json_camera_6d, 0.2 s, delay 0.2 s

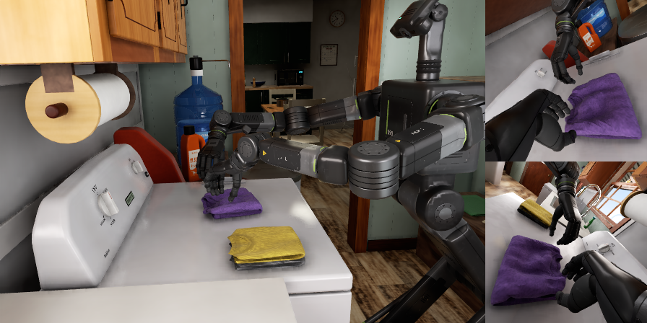R -91 59 1207, -2 100 6, -20 6 -98, 33, tips 15 23 124, 21 71 125, 4 71 125, -12 71 121, -27 73 109. L -50 96 1068, -12 91 41, 67 38 -64, 33, tips 15 -23 124, 21 -71 125, 4 -71 125, -12 -71 122, -27 -74 109. Base. Camera 1353, -2 -96 -26
{"right": {"position": [-0.091, 0.059, 1.207], "rotation": [0.979, 0.034, -0.202, -0.204, 0.058, -0.977], "gripper": 0.033, "thumb": [0.015, 0.023, 0.124], "index": [0.021, 0.071, 0.125], "middle": [0.004, 0.071, 0.125], "ring": [-0.012, 0.071, 0.121], "little": [-0.027, 0.073, 0.109]}, "left": {"position": [-0.050, 0.096, 1.068], "rotation": [0.730, -0.194, 0.656, 0.672, 0.377, -0.637], "gripper": 0.033, "thumb": [0.015, -0.023, 0.124], "index": [0.021, -0.071, 0.125], "middle": [0.004, -0.071, 0.125], "ring": [-0.012, -0.071, 0.122], "little": [-0.027, -0.074, 0.109]}, "base": [0.000, 0.000, 0.000]}

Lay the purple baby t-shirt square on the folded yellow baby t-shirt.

{"right": {"position": [-0.072, 0.070, 1.220], "rotation": [0.999, -0.021, -0.029, -0.028, 0.059, -0.998], "gripper": 0.033, "thumb": [0.015, 0.023, 0.124], "index": [0.021, 0.071, 0.125], "middle": [0.004, 0.070, 0.125], "ring": [-0.012, 0.071, 0.121], "little": [-0.027, 0.073, 0.109]}, "left": {"position": [-0.030, 0.109, 1.074], "rotation": [0.841, -0.162, 0.516, 0.533, 0.407, -0.742], "gripper": 0.033, "thumb": [0.015, -0.023, 0.124], "index": [0.021, -0.070, 0.125], "middle": [0.004, -0.071, 0.125], "ring": [-0.012, -0.071, 0.122], "little": [-0.027, -0.073, 0.109]}, "base": [0.000, 0.000, 0.000]}
